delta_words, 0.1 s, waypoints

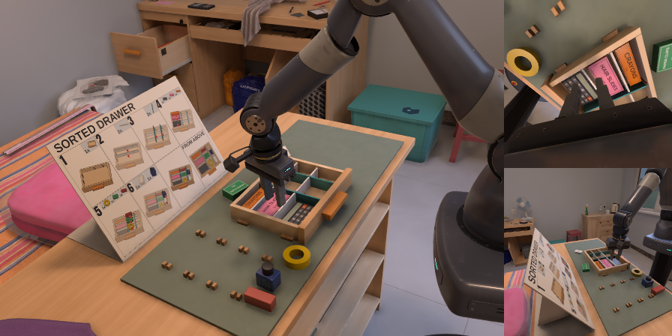R 7 651 903, 9 99 9, -68 0 73, 28. Base. Camera 741, -4 53 85, 100 7 0

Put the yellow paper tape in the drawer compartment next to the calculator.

R right 25 down 8 near 95 tipnear 4 cw 13 tipleft 5 B500500500
